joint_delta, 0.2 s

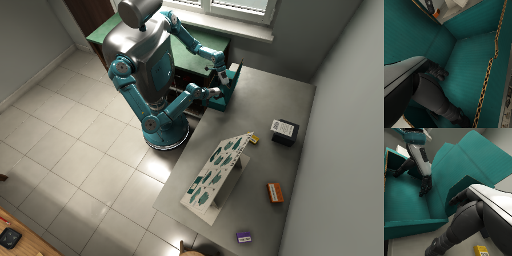R joints 58 29 -61 109 43 -59 19, 504 -8 895, 14 16 -98, 64 74 21, 70, tips 15 -13 123, 16 101 125, 6 43 74. L joints 24 29 -23 110 37 -71 -4, 489 175 796, 3 -1 -100, -81 58 -3, 94, tips 15 9 124, 21 -102 125, 4 -100 126. Torso joints 271. Base. Camera 744 -709 1805, -27 44 -86, 90 44 -6

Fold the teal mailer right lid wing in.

R494419497458374439615503t500500500i502507497m500500500 L503496493478502498495502t501498501i500500500m498490500 B500500500
